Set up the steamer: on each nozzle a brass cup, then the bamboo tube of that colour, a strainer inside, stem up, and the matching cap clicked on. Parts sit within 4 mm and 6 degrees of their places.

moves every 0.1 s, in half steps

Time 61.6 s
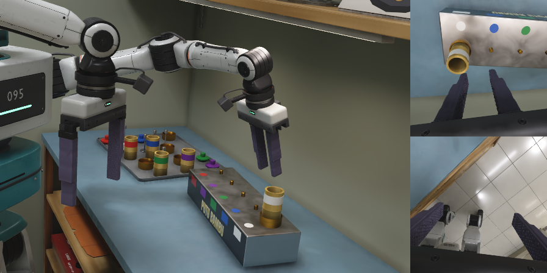C517 R457598466500600500463500407128e390514437 L545610546527595517445500584029e478553588

L463510599503492498500e480494610
L460518601503492498500e476498603
L459518600502492499500
L457520601502490499500
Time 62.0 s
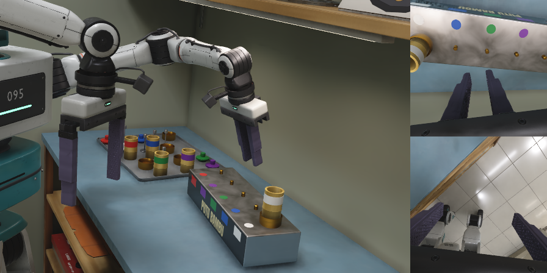C517 R457598466500600500463500407128e390514437 L537613568528594520440501580028e473553612

L456520599503490498500
L455520597504492500500
L452520597504492500500
L452520597503490498500
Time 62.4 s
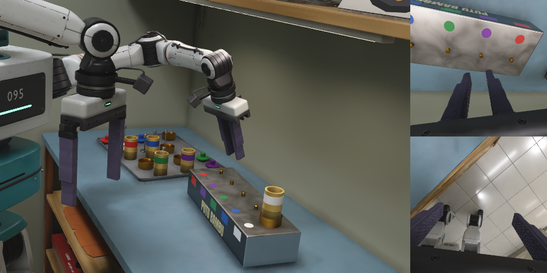C517 R457598466500600500463500407128e390514437 L527618589529593524435501576028e464558631

L452518597503490498500
L450518596504492500500
L449518594503492498500
L446520594503490498500
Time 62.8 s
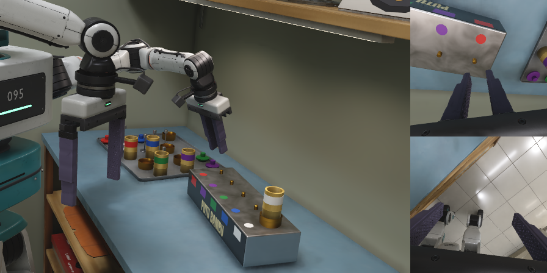C517 R457598466500600500463500407128e390514437 L516622610529592527431501572028e450567647

L445520592503490498500
L445520592504492500500
L444518590504492500500
L441518590503490498500e413564527
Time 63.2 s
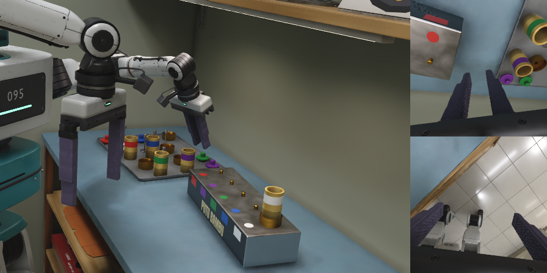C517 R457598466500600500463500407128e390514437 L504626631529590531426500567028e432578657

L439520591503490498500e409568520
L440520588503492498500e408560511
L435520589504492500500e404542506
L436518586504492500500e404528502
